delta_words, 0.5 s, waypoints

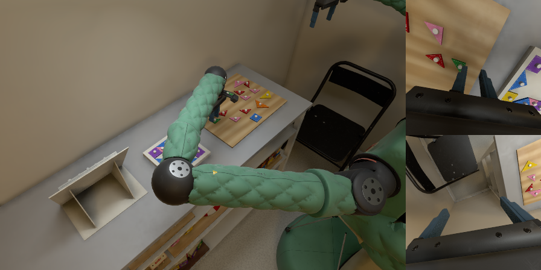R 549 606 1245, 0 100 0, -81 0 -58, 110. L 44 839 846, 0 100 0, -59 0 -81, 27. Camera 912, 0 75 66, 100 1 0

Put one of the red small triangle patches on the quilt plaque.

R right 1 down 1 away 1 L right 152 down 11 away 97 ccw 3 close 3
